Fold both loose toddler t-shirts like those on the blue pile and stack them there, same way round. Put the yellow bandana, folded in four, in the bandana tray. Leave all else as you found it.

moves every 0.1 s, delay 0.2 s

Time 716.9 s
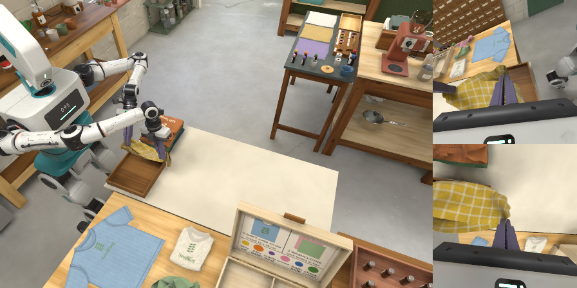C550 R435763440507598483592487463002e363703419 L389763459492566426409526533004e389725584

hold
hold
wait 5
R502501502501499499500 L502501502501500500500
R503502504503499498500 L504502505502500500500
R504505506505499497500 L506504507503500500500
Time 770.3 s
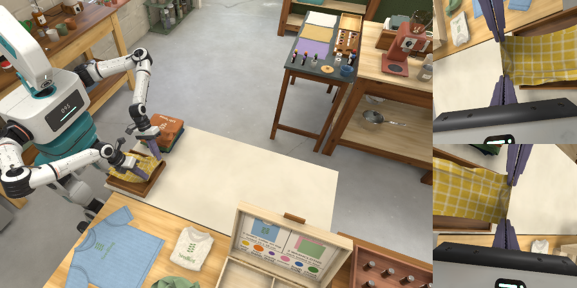C550 R417780423546588509585459466002e336699365 L427780450528588461416542534002e405699548

R504501498499500499500 L505501499
hold
hold
hold
L500500501
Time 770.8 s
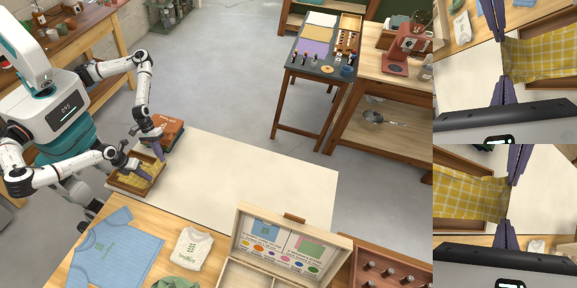C550 R420781422548587508584456467002e337700366 L431780448530587460417544533002e405700547

hold
R498498500 L498498502
R495496501 L495496503
R491493503 L492493504
R488491504e495490499 L489491505e497491505
R486491505 L487491506
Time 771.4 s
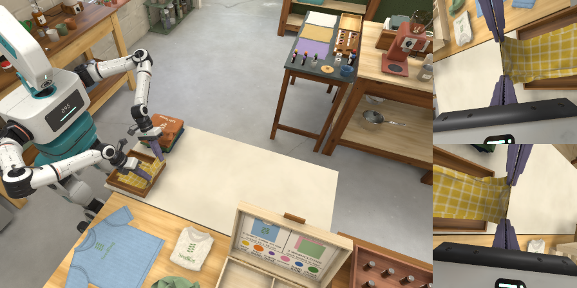C550 R419780422548587508584456467002e336699366 L429779449530587460417544533002e405700547

R485492506 L486492507
R485493505 L486493507
R485494505 L486494507
R485496506 L485496507
R485497506 L485497507
